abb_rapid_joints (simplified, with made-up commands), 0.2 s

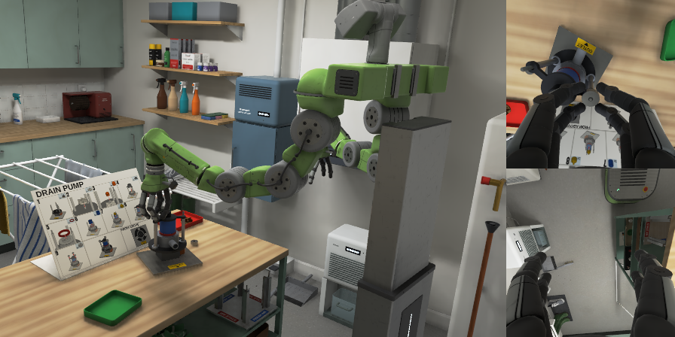R joints 27 -14 93 32 123 145 5, 465 -393 210, 0 0 -100, 0 100 0, 126, tips 18 -74 147, 18 74 147, -18 74 147, -18 -74 147. L joints 18 26 35 53 118 150 21, 590 360 182, 0 0 -100, -19 98 0, 15, tips 19 15 147, 18 -15 147, -18 -15 147, -18 15 147. Torso joints 839. Base. Camera -624 1213 759, 65 -71 -26, -73 -68 5
T_ROB_R: MoveAbsJ [27.2,-13.7,92.9,32.0,122.5,144.7,5.3], v10, fine, tool0;
T_ROB_R: g_MoveTo 126.1;
T_ROB_R: Set_thumb [18.4,-73.8,146.7];
T_ROB_R: Set_index [18.4,73.6,146.7];
T_ROB_R: Set_middle [-18.4,73.6,146.7];
T_ROB_R: Set_ring [-18.4,-73.6,146.7];
T_ROB_L: MoveAbsJ [17.9,26.1,35.1,52.6,118.3,150.2,21.1], v10, fine, tool0;
T_ROB_L: g_MoveTo 14.7;
T_ROB_L: Set_thumb [18.5,15.3,146.6];
T_ROB_L: Set_index [18.4,-15.5,146.7];
T_ROB_L: Set_middle [-18.4,-15.2,146.8];
T_ROB_L: Set_ring [-18.4,15.2,146.6];
Set_torso [838.8];
Set_base [0.0,0.0,0.0];

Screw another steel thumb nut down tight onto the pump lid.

T_ROB_L: MoveAbsJ [17.7,28.2,29.9,56.9,115.5,153.2,44.5], v150, fine, tool0;
T_ROB_L: g_MoveTo 14.6;
T_ROB_L: Set_thumb [18.5,15.1,146.6];
T_ROB_L: Set_index [18.4,-15.3,146.7];
T_ROB_L: Set_middle [-18.4,-15.7,146.7];
T_ROB_L: Set_ring [-18.4,15.3,146.5];
Set_base [0.0,0.1,0.0];
